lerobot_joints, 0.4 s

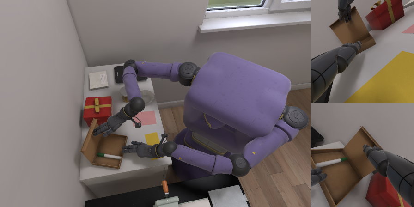R joints 87 73 -69 124 -140 93 -96, 552 -416 895, 16 -13 -98, 76 -61 21, 26, tips 51 88 63, 26 129 85, 7 129 85. L joints 88 -16 -92 62 54 -33 40, 528 -277 791, 1 -34 -94, -58 77 -29, 27, tips 51 -88 63, 26 -130 83, 7 -130 83. Torso joints 189. Camera 834 -4 1721, -52 -33 -79, -56 83 3
{"right_j1.pos": 87.5, "right_j2.pos": 73.1, "right_j3.pos": -69.0, "right_j4.pos": 123.9, "right_j5.pos": -140.4, "right_j6.pos": 93.3, "right_j7.pos": -96.1, "right_grip.pos": 31, "right_thumb_x.pos": 51.0, "right_thumb_y.pos": 87.9, "right_thumb_z.pos": 63.4, "right_index_x.pos": 26.3, "right_index_y.pos": 129.3, "right_index_z.pos": 85.1, "right_middle_x.pos": 7.2, "right_middle_y.pos": 129.3, "right_middle_z.pos": 85.1, "left_j1.pos": 88.5, "left_j2.pos": -15.6, "left_j3.pos": -91.8, "left_j4.pos": 61.9, "left_j5.pos": 53.9, "left_j6.pos": -33.1, "left_j7.pos": 39.9, "left_grip.pos": 33, "left_thumb_x.pos": 51.3, "left_thumb_y.pos": -87.9, "left_thumb_z.pos": 63.2, "left_index_x.pos": 26.3, "left_index_y.pos": -130.4, "left_index_z.pos": 83.5, "left_middle_x.pos": 7.2, "left_middle_y.pos": -130.4, "left_middle_z.pos": 83.5, "t1.pos": 189.4}

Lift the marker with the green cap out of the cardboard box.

{"right_j1.pos": 87.0, "right_j2.pos": 74.3, "right_j3.pos": -68.6, "right_j4.pos": 119.2, "right_j5.pos": -139.4, "right_j6.pos": 89.0, "right_j7.pos": -99.1, "right_grip.pos": 31, "right_thumb_x.pos": 51.0, "right_thumb_y.pos": 87.9, "right_thumb_z.pos": 63.4, "right_index_x.pos": 26.3, "right_index_y.pos": 129.2, "right_index_z.pos": 84.8, "right_middle_x.pos": 7.2, "right_middle_y.pos": 129.4, "right_middle_z.pos": 85.0, "left_j1.pos": 88.5, "left_j2.pos": -15.8, "left_j3.pos": -92.0, "left_j4.pos": 61.5, "left_j5.pos": 54.9, "left_j6.pos": -33.5, "left_j7.pos": 39.3, "left_grip.pos": 30, "left_thumb_x.pos": 51.3, "left_thumb_y.pos": -87.9, "left_thumb_z.pos": 63.2, "left_index_x.pos": 26.3, "left_index_y.pos": -129.6, "left_index_z.pos": 84.7, "left_middle_x.pos": 7.2, "left_middle_y.pos": -126.4, "left_middle_z.pos": 88.4, "t1.pos": 189.3}
